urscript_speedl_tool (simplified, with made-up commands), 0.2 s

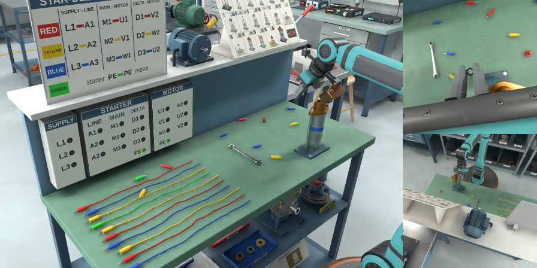R 376 570 1354, -33 87 36, 74 0 67, 12. Base. Camera 811, 1 48 87, 100 -2 0

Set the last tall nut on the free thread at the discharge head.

speedl(in_tool([-0.159, 0.007, -0.036, -0.03, -0.01, 0.03]), a=5)
rq_move(236)
set_base([0.000, 0.000, 0.00])
